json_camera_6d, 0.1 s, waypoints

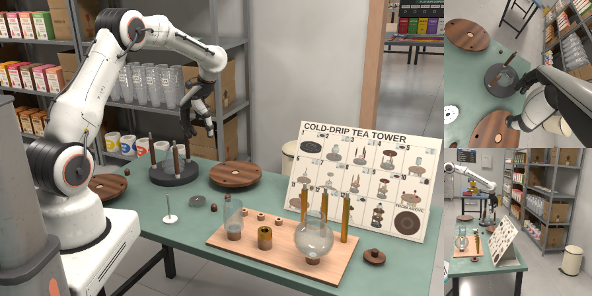R -80 -57 1504, 24 92 31, -70 -6 71, 78, tips 21 17 177, 34 116 178, 9 116 178, -14 57 93, -30 55 84. Camera 731, -5 -92 -39
{"arm": {"position": [-0.080, -0.057, 1.504], "rotation": [-0.676, 0.382, -0.630, -0.698, -0.058, 0.714], "gripper": 0.078, "thumb": [0.021, 0.017, 0.177], "index": [0.034, 0.116, 0.178], "middle": [0.009, 0.116, 0.178], "ring": [-0.014, 0.057, 0.093], "little": [-0.030, 0.055, 0.084]}}

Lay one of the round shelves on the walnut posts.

{"arm": {"position": [-0.050, -0.024, 1.524], "rotation": [-0.591, 0.401, -0.699, -0.740, 0.075, 0.669], "gripper": 0.078, "thumb": [0.021, 0.017, 0.177], "index": [0.034, 0.116, 0.178], "middle": [0.009, 0.117, 0.178], "ring": [-0.014, 0.057, 0.093], "little": [-0.030, 0.055, 0.084]}}
